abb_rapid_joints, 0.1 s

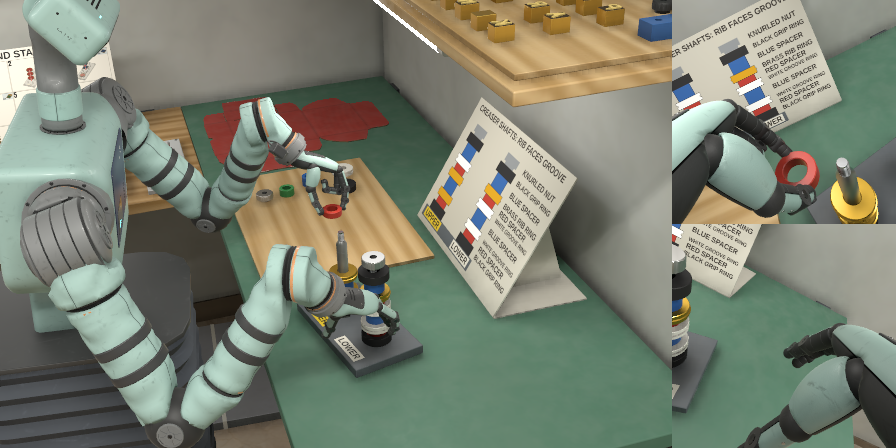R joints 21 13 11 129 77 -131 68, 440 -221 967, 0 35 -94, 100 0 0, 81, tips 13 -10 103, 18 89 104, 3 90 105. L joints 34 13 -16 131 70 -145 114, 447 98 1013, 8 -36 -93, -97 -23 0, 18, tips 13 -17 105, 12 -60 105, 6 -37 53. Torso joints 272. Base. Camera 293 -1304 1765, 10 87 -49, 99 -15 -6
T_ROB_R: MoveAbsJ [20.5,12.9,11.1,128.8,77.3,-131.0,68.1], vmax, fine, tool0;
T_ROB_R: g_MoveTo 80.6;
T_ROB_R: Set_thumb [12.6,-10.3,103.3];
T_ROB_R: Set_index [17.8,89.0,104.3];
T_ROB_R: Set_middle [3.4,89.6,105.3];
T_ROB_L: MoveAbsJ [34.3,12.9,-15.7,130.7,69.8,-144.7,113.5], vmax, fine, tool0;
T_ROB_L: g_MoveTo 18.4;
T_ROB_L: Set_thumb [12.5,-17.2,104.5];
T_ROB_L: Set_index [12.4,-59.5,105.4];
T_ROB_L: Set_middle [5.8,-37.0,53.5];
Set_torso [272.1];
Set_base [0.0,0.0,0.0];

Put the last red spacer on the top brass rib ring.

T_ROB_R: MoveAbsJ [20.6,12.9,11.1,128.8,77.3,-131.0,68.2], vmax, fine, tool0;
T_ROB_L: MoveAbsJ [36.2,13.0,-19.1,128.9,67.9,-142.8,115.6], vmax, fine, tool0;
T_ROB_L: g_MoveTo 3.4;
T_ROB_L: Set_thumb [12.4,-31.2,101.5];
T_ROB_L: Set_index [14.2,-45.6,102.3];
T_ROB_L: Set_middle [5.8,-38.0,52.5];
